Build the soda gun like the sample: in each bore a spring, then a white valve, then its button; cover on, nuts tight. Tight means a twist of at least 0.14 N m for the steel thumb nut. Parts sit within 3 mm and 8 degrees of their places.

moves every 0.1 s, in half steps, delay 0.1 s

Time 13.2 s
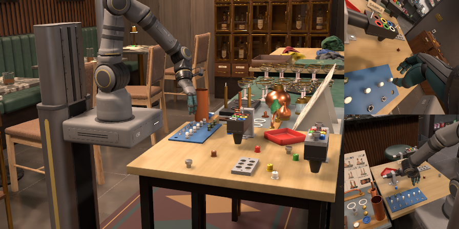C515 R511598636500600500512500401021t513522605i520556605m505556605e454497639

R451584536500516500500e598524463
R472570521500510500500e588528468
R488544509e557520478
R496522502502502501500
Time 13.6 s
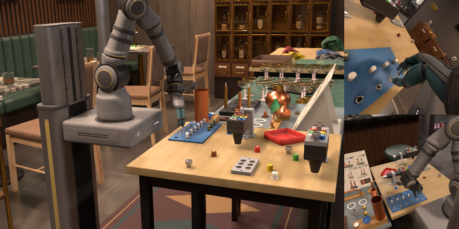C515 R505611641500600499504499400021t513522605i520556605m505556605e469501633

hold
hold
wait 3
R501508498
R501518498
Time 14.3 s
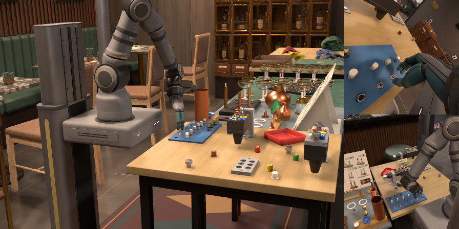C515 R505611641500600500504500400021t513522605i520556605m505556605e470501633

R501526498
R501526498
R498520499
R498514499
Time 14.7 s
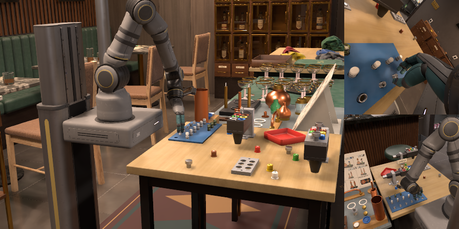C515 R505615641500600500504500400021t513522605i520556605m505556605e475504632

hold
R501504498
hold
Rt500504500i500498500m500497500
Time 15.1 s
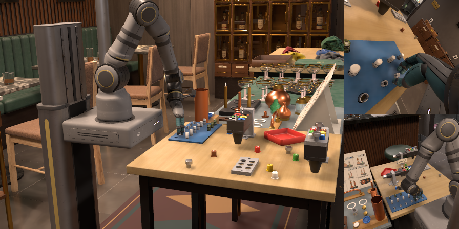C515 R505617641500600500504500400021t513522605i520556605m505556605e476504632

Rt500506500i500496500m500495500
Rt500506500m500495500
Rt500506500i500496500m500495500
Rt500505500i500496500m500495500
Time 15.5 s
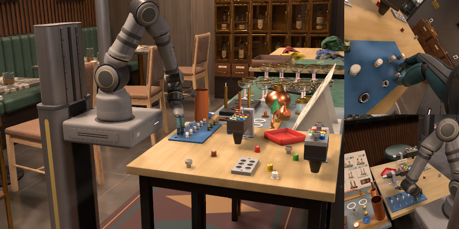C515 R505617641500600500504500400012t513528605i520553605m505552605e476504632

Rt500505500i500496500m500495500
Rt500501500i500495500m500499500
Ri500495500
Rt500505499i500499500m500497499
